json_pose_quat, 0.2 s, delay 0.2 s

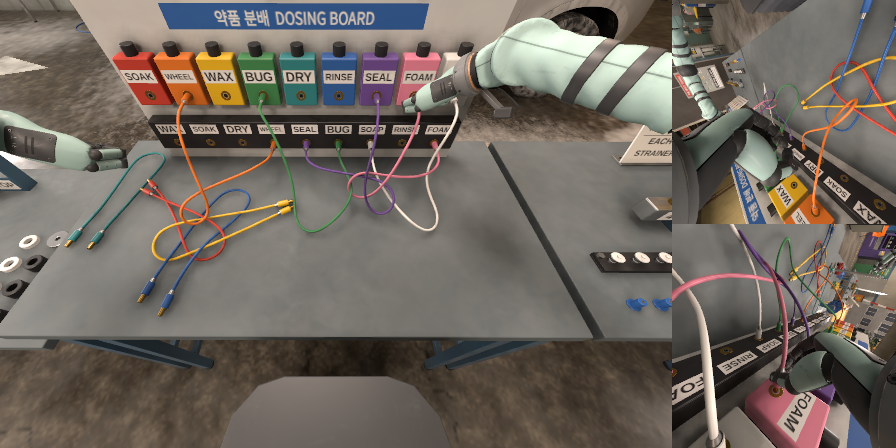R 682 -180 1042, 81 -2 -59, -16 95 -26, 5, tips 16 36 103, 15 54 93, 4 54 106. L 474 349 1076, 80 1 -60, 18 95 27, 0, tips 15 -31 91, 15 -48 92, 5 -37 63. Base. Head 0 45. Camera 155 1 1328, 58 0 -81, 0 -100 0
{"right": {"position": [0.682, -0.180, 1.042], "rotation": [0.447, -0.135, 0.880, -0.082], "gripper": 0.005, "thumb": [0.016, 0.036, 0.103], "index": [0.015, 0.054, 0.093], "middle": [0.004, 0.054, 0.106]}, "left": {"position": [0.474, 0.349, 1.076], "rotation": [0.442, 0.144, 0.882, 0.080], "gripper": 0.000, "thumb": [0.015, -0.031, 0.091], "index": [0.015, -0.048, 0.092], "middle": [0.005, -0.037, 0.063]}, "base": [0.000, 0.000, 0.000], "head": [0.000, 0.785]}

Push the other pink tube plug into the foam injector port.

{"right": {"position": [0.686, -0.181, 1.041], "gripper": 0.000, "thumb": [0.018, 0.064, 0.086], "index": [0.016, 0.045, 0.090], "middle": [0.005, 0.043, 0.102]}, "left": {"thumb": [0.014, -0.031, 0.091]}}
